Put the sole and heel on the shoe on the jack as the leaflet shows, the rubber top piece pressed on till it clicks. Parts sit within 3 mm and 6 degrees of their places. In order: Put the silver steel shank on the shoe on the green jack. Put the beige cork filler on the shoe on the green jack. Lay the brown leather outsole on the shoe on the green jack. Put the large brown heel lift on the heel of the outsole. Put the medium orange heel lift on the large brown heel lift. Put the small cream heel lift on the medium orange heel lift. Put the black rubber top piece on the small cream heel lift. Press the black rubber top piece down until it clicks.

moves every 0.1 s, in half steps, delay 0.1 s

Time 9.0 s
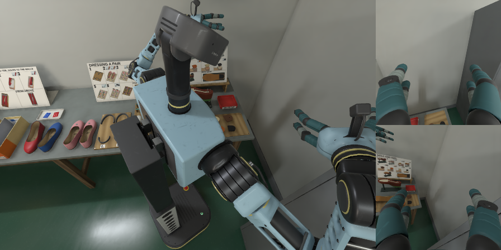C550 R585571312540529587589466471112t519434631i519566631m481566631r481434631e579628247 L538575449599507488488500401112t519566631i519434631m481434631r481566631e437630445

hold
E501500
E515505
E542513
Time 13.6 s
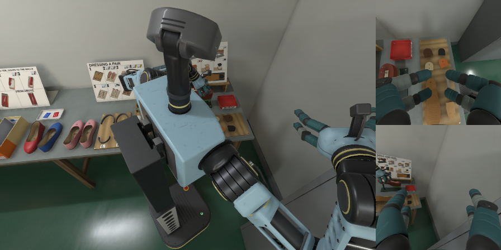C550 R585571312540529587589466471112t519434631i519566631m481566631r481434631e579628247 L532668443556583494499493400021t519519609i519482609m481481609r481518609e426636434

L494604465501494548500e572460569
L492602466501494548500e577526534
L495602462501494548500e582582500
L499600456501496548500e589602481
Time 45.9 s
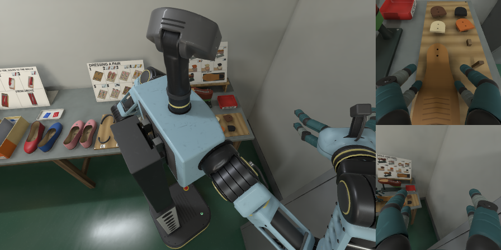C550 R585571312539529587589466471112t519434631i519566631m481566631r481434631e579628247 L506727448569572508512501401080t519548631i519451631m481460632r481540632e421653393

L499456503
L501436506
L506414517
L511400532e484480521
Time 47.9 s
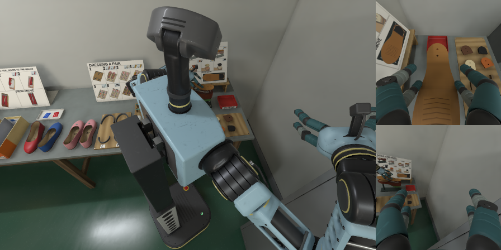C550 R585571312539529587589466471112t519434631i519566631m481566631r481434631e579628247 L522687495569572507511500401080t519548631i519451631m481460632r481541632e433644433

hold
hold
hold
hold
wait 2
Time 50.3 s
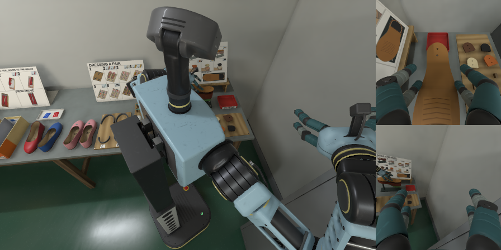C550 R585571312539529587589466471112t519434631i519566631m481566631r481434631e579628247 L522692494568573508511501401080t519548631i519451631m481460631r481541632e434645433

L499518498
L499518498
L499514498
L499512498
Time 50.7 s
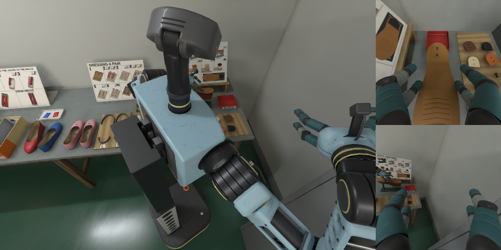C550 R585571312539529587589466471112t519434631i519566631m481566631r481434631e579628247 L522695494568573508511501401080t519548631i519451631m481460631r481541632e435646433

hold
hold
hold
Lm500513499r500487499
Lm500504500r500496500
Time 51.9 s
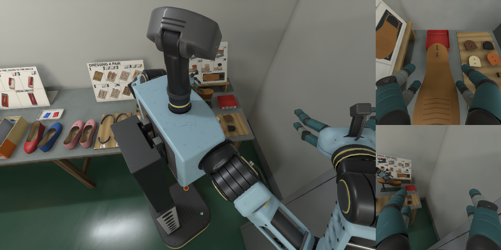C550 R585571312539529587589466471112t519434631i519566631m481566631r481434631e579628247 L522697494568573508511501401085t519550631i519449631m481455632r481545632e435646433

Lr500504499
hold
hold
L501482497t500496500i500505500m500503500r500496500
L505466493e495496503
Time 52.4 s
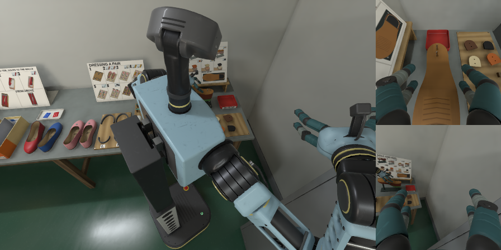C550 R585571312539529587589466471112t519434631i519566631m481566631r481434631e579628247 L522697494568573508511501401085t519551631i519449631m481450632r481551631e435646432

L530462479t500496500i500505500m500503500r500495500e499498503
L555470462502498499500t500501500i500501500m500500499r500499500
L582482444501496497500t500493500i500512500m500511500r500488500
L597492434500494496500t500498500i500501500m500502500r500499500
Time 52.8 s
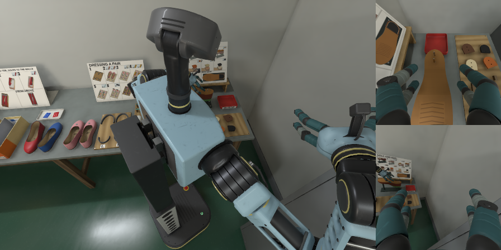C550 R585571312539529587589466471112t519434631i519566631m481566631r481434631e579628247 L527692491568573509511501401077t519547631i519454631m481453631r481546631e435646433

L603498429500494496500t500492500i500513500m500512500r500487500e542528499
L607500427500492496500t500501500i500496500m500497500r500504500e553536494
L607502427500492496500e562542490
L607508427500492496500e570546484
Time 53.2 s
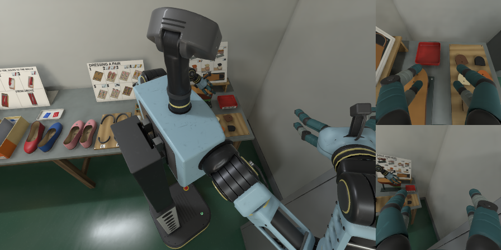C550 R585571312540529587589466471112t519434631i519566631m481566631r481434631e579628247 L545691480568572511515501401063t519541632i519462631m481460632r481538632e442650434

L603524429499492494500e574548475
L598542432499492494500e576548465
L590564438500494496500e575546457
L580580445502494495500
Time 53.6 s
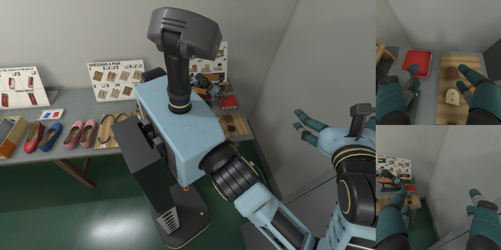C550 R585571312540529587589466471112t519434631i519566631m481566631r481434631e579628247 L563695469569570515520500402073t519544631i519456631m481455631r481545631e454658430

L567592451502494495500
L555596457500492496500
L538590468
L522580480
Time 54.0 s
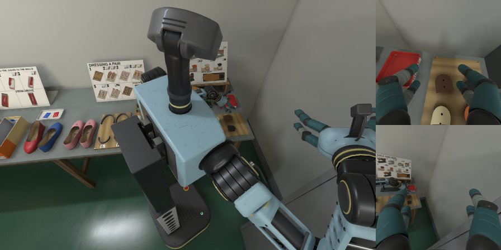C550 R585571312540529587589466471112t519434631i519566631m481566631r481434631e579628247 L576710461571568518524500403073t519544631i519455631m481455631r481545631e466664422

L509562491
L501544497
L496526497
hold
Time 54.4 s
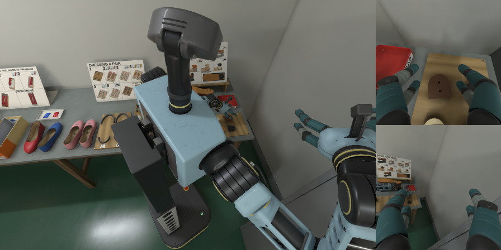C550 R585571312540529587589466471112t519434631i519566631m481566631r481434631e579628247 L579720458571568518525500403073t519544631i519455631m481455631r481545631e471666420

hold
hold
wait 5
L499500503
hold
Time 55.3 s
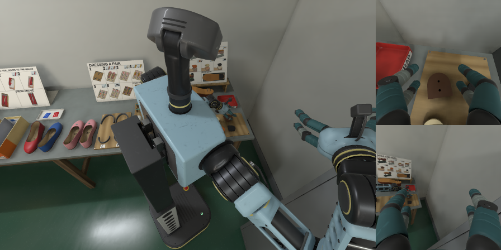C550 R585571312539529587589466471112t519434631i519566631m481566631r481434631e579628247 L579723458571568518525500403073t519544631i519455631m481455631r481545631e472666419

hold
L498498501
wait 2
L498512496
L500526496502502499500
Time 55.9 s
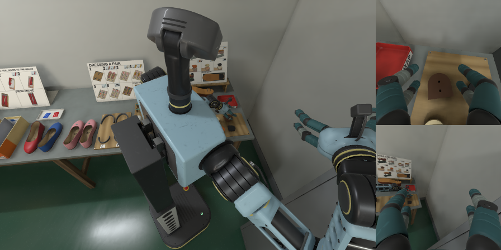C550 R585571312539529587589466471112t519434631i519566631m481566631r481434631e579628247 L579723458571568518525500403073t519544631i519455631m481455631r481545631e472666420

L500538496
L498542496
L496536497
L497524499
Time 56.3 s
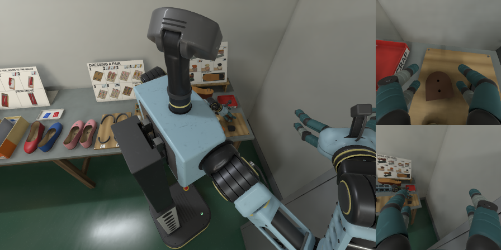C550 R585571312539529587589466471112t519434631i519566631m481566631r481434631e579628247 L580729458571568518525500403073t519544631i519455631m481455631r481545631e474666419

L497512499
hold
hold
hold
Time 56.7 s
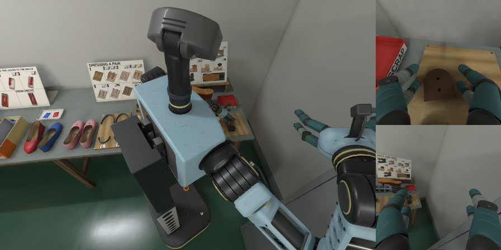C550 R585571312539529587589466471112t519434631i519566631m481566631r481434631e579628247 L580732458571568518525500403073t519544631i519455631m481455631r481545631e475666419

Lm500507500r500493500
Lm500509500r500491500
Lm500509500r500491500
Lm500509500r500491500
Lm500509500r500492500
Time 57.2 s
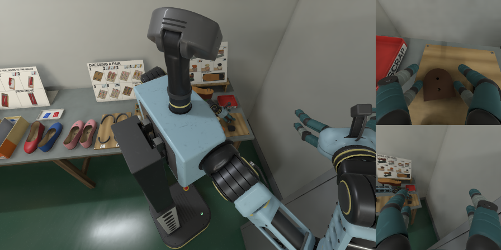C550 R585571312539529587589466471112t519434631i519566631m481566631r481434631e579628247 L580732457571568518525500403073t519544631i519455631m481462632r481538631e475666419

Lm500509499r500491499
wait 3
L500488500
L498474501
L496454502e483504497
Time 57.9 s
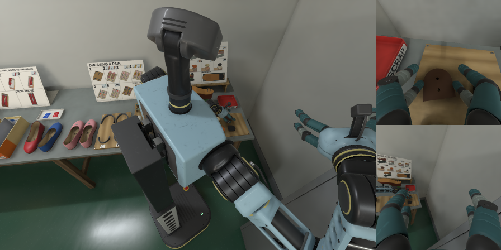C550 R585571312539529587589466471112t519434631i519566631m481566631r481434631e579628247 L580732457571568518525500403073t519544631i519455631m481463632r481537631e475666419

L492434506500502500500e475502503
L482412518500504500500
L472394529500510500500
L464386540500514500500
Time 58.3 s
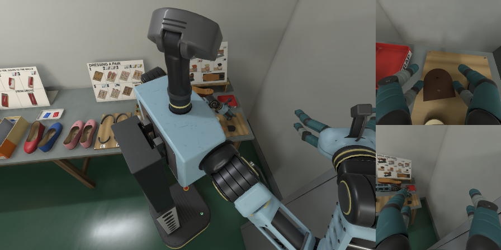C550 R585571312539529587589466471112t519434631i519566631m481566631r481434631e579628247 L579721459571568518524501403073t519544631i519455631m481463632r481537631e471666420

L459386547500516500500
L451390555500518500500e452454561
L444398563499518498500e455450558
L434416575499518498500e455448553
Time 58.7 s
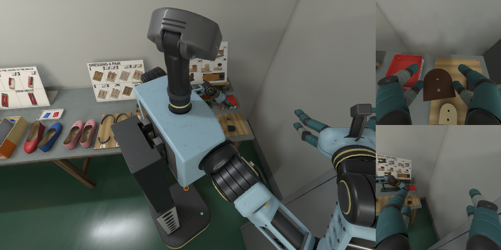C550 R585571312539529587589466471112t519434631i519566631m481566631r481434631e579628247 L572702466572568512516501401073t519544631i519455631m481463632r481537631e461659430

L425436584499518498500e459448547
L418458592500518500500e466454539
L415474595500518500500e477462529
L418488592500514500500
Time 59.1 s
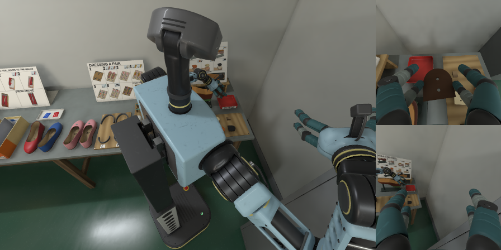C550 R585571312539529587589466471112t519434631i519566631m481566631r481434631e579628247 L560690480573568504505501400073t519544631i519455631m481463632r481537631e453651438

L425498584499510498500
L441510565
L458520545500502500500
L477524525
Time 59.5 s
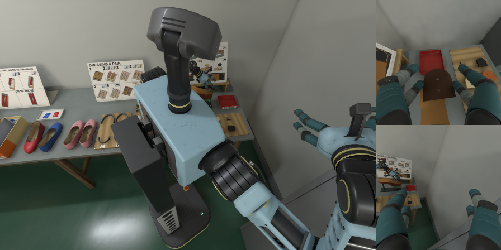C550 R585571312539529587589466471112t519434631i519566631m481566631r481434631e579628247 L547690494574568499498500400073t519544631i519455631m481463632r481537631e452647441

L489522510
hold
hold
hold
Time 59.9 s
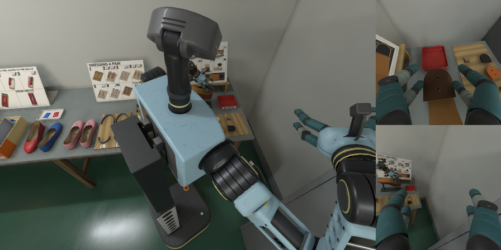C550 R585571312539529587589466471112t519434631i519566631m481566631r481434631e579628247 L544693498574568498498500400073t519544631i519455631m481463632r481537631e453647441

hold
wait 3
L499502498500498500500
L501504497
L501506497
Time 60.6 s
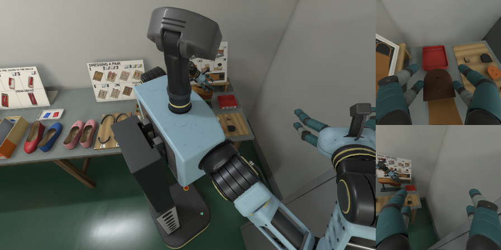C550 R585571312539529587589466471112t519434631i519566631m481566631r481434631e579628247 L544694497573568499498500400073t519544631i519455631m481463632r481537631e453647441

L499508498
L499508498
L499508498
L499510498
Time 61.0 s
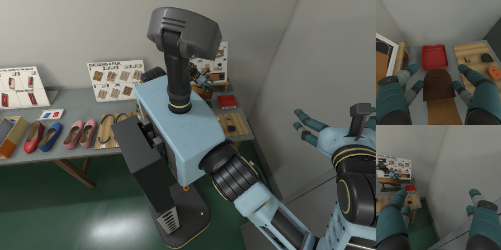C550 R585571312539529587589466471112t519434631i519566631m481566631r481434631e579628247 L544696497573568499499500400073t519544631i519455631m481463632r481537631e453648441

L497512499
L497514499
L497516499
L499516498
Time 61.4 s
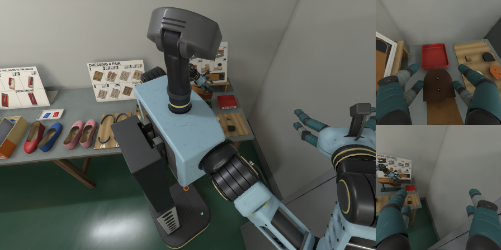C550 R585571312539529587589466471112t519434631i519566631m481566631r481434631e579628247 L544698497573568499499500400073t519544631i519455631m481463632r481537631e454648441

L499512498
hold
hold
hold
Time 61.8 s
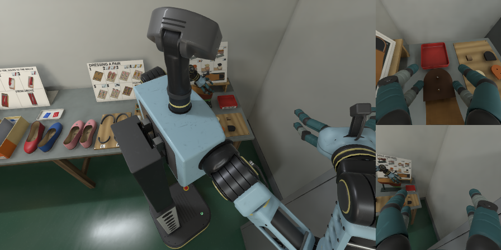C550 R585571312539529587589466471112t519434631i519566631m481566631r481434631e579628247 L544700497573568499499500400073t519544631i519455631m481463632r481537631e455649440

hold
Lt500503501i500497501m500503501r500497501
Lt500510501i500490501m500491502r500509502
Lt500517500i500483500m500478501r500522501
Lt500517499i500482499m500473499r500527499
L499500498r500521498
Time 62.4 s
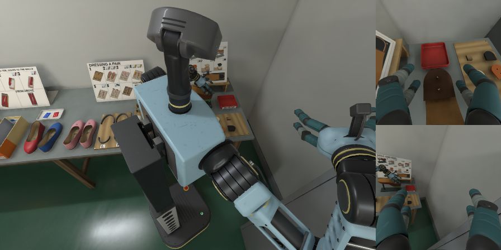C550 R585571312539529587589466471112t519434631i519566631m481566631r481434631e579628247 L544700497573568499499500400098t519558632i519443632m481450634r481550634e455649440

Lt500505499
hold
Lm500498499r500502499
L497496499t500494500i500506500m500505499r500495499
L497480499t500488500i500512500m500511500r500489500
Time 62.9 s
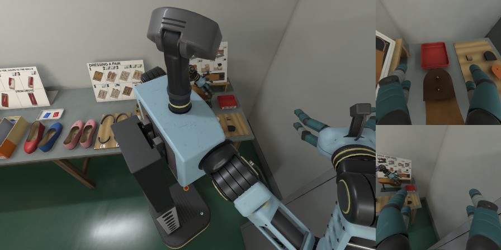C550 R585571312539529587589466471112t519434631i519566631m481566631r481434631e579628247 L544700497573568499499500400112t519566631i519434631m481435632r481565631e455649440

L500462496t500489500i500512500m500511500r500489500
L506452475502498499500t500489500i500511500m500511500r500489500
L512450447501496497500t500489500i500511500m500510500r500489500e458494492
L518462415501492497500t500489500i500511500m500510500r500489500e449502478
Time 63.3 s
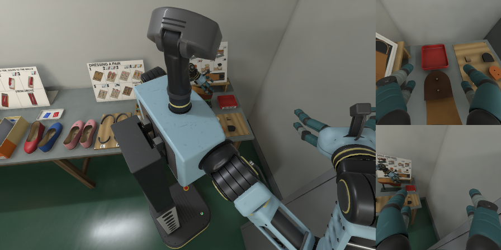C550 R585571312539529587589466471112t519434631i519566631m481566631r481434631e579628247 L545695496573568500499501400090t519553631i519446631m481446632r481554632e452648441

L524480390498490496500t500498500i500504500m500504500r500496500e450508471
L527498378498490496500t500487499i500521499m500521499r500480499e457516463
L529512372500490496500t500498500i500503500m500504500r500497500e468524458
L530524376500490496500t500496499i500506499m500506499r500494499e480536450
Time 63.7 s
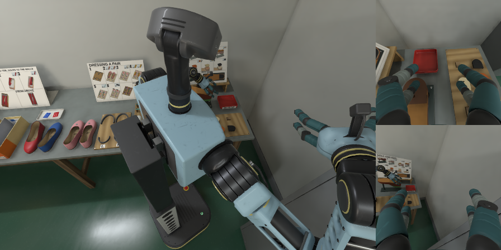C550 R585571312539529587589466471112t519434631i519566631m481566631r481434631e579628247 L548691480574567504505501400068t519542631i519458632m481457632r481542632e444648436

L529534379499488494500t500504500i500494500m500495500r500505500e492546439
L529546381499488494500e501554426
L526556385500488496500i500496500m500496500r500504500e509558413
L525562387500488496500e515558404
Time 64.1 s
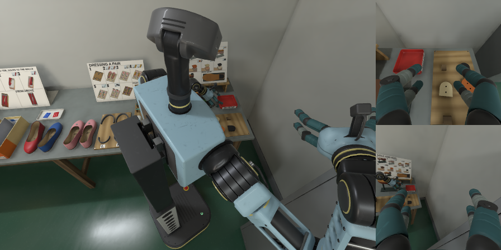C550 R585571312539529587589466471112t519434631i519566631m481566631r481434631e579628247 L554697459575565510512501401065t519541631i519460631m481460632r481540631e441656426

L525564392500488496500e520554395
L523568397500488496500
L521570407500488496500
L514568429
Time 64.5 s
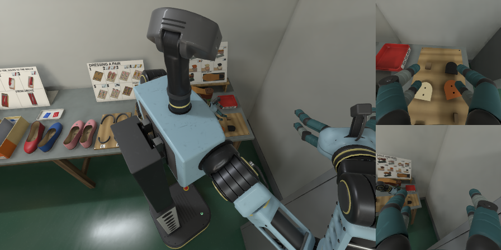C550 R585571312540529587589466471112t519434631i519566631m481566631r481434631e579628247 L559708440576564516520501402068t519542631i519458631m481458631r481542631e445665408

L508564454e523516442
L502554477e519510462
L498542492e516508474
L497524499
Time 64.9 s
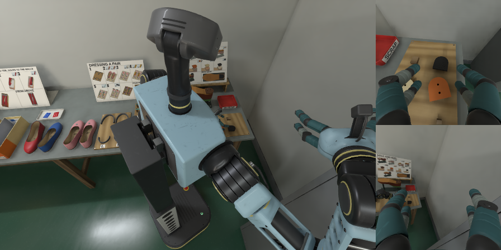C550 R585571312540529587589466471112t519434631i519566631m481566631r481434631e579628247 L561720431576562518523501403068t519542631i519458631m481458631r481542631e449669397

hold
L497502499
hold
hold
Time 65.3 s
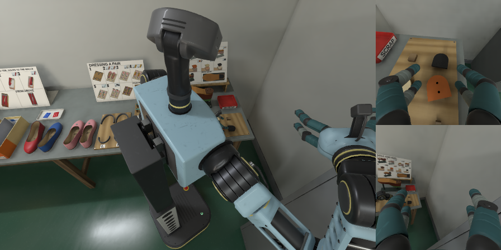C550 R585571312539529587589466471112t519434631i519566631m481566631r481434631e579628247 L561723430576563518523500403068t519542631i519458631m481458631r481542631e450670395

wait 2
L498512501
L498526501498500501500
L496540502e513502503
L496542502498502501500e516504497
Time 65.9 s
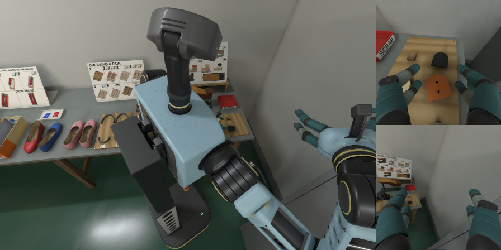C550 R585571312539529587589466471112t519434631i519566631m481566631r481434631e579628247 L561725430576563518523500403068t519542631i519458631m481458631r481542631e450670395

L496536502
L498524501
L497512499
hold
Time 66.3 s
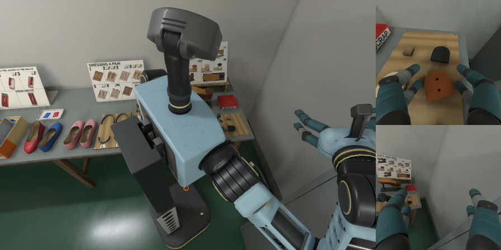C550 R585571312539529587589466471112t519434631i519566631m481566631r481434631e579628247 L561731430576563517522500402068t519542631i519458631m481458631r481542631e452670395

hold
hold
L498500501m500508500r500492500
Lm500509500
Lm500508500r500492500
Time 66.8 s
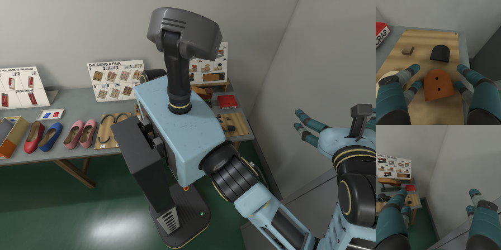C550 R585571312539529587589466471112t519434631i519566631m481566631r481434631e579628247 L561732430576563517522500402068t519542631i519458631m481459631r481541631e453670395

Lm500507500r500493500
Lm500508500r500493500
Lr500493500
hold
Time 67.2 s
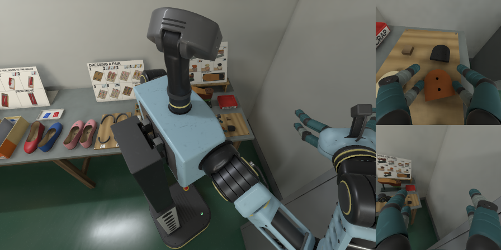C550 R585571312539529587589466471112t519434631i519566631m481566631r481434631e579628247 L561732430576563517522500402068t519542631i519458631m481465632r481535632e453670395

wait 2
L498488501
L498476501
L495454504
L495438512
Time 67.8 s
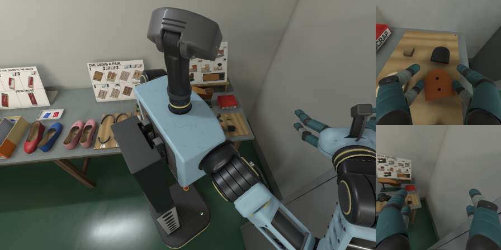C550 R585571312539529587589466471112t519434631i519566631m481566631r481434631e579628247 L561730430576563517522500402068t519542631i519458631m481465632r481536632e452670395

L488422535500504500500
L483414560500508500500
L479414579500512500500
L477416594500514500500e471464604
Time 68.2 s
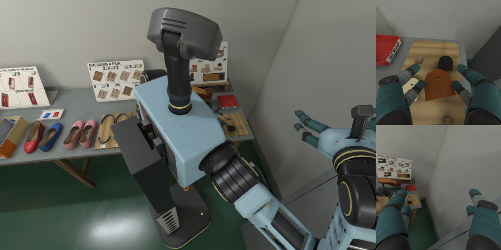C550 R585571312539529587589466471112t519434631i519566631m481566631r481434631e579628247 L559716437576564515520500402068t519542631i519458631m481465632r481535632e448669399

L475418599500516500500e472454607
L473420600499518498500e476448605
L472422601499518498500e481442598
L472426603499518498500e490442588
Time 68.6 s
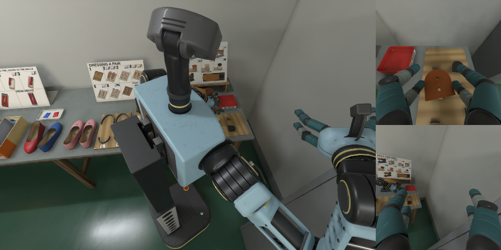C550 R585571312539529587589466471112t519434631i519566631m481566631r481434631e579628247 L555702454577564507510500401068t519542631i519458631m481465632r481535632e443661417

L471434608500518500500e499448576
L471446614500518500500e512458565
L470460620502518499500e527468556
L468470621501516497500
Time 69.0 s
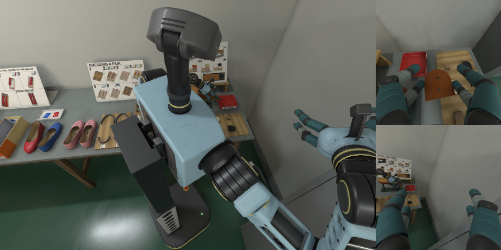C550 R585571312539529587589466471112t519434631i519566631m481566631r481434631e579628247 L550692473577564499499500400068t519542631i519458631m481465632r481535632e442652431

L469482613499512498500
L472494601
L478510578
L484522553503500501500
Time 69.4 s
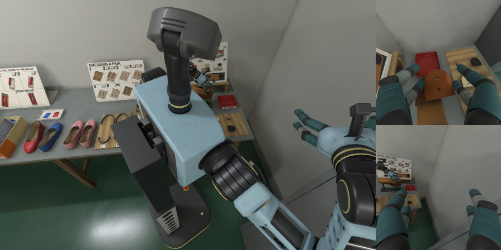C550 R585571312539529587589466471112t519434631i519566631m481566631r481434631e579628247 L545689492578563493492499400068t519542631i519458631m481465632r481535632e450648439

L491524527
L495520512
L496512502
hold
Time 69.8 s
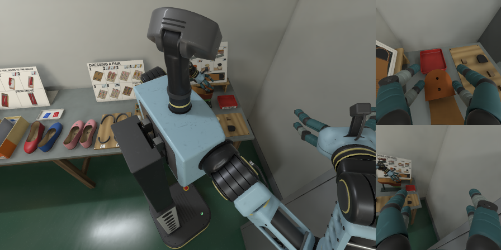C550 R585571312539529587589466471112t519434631i519566631m481566631r481434631e579628247 L543693498577563493492500400068t519542631i519458631m481465632r481535632e454648441

L499502498
hold
hold
hold
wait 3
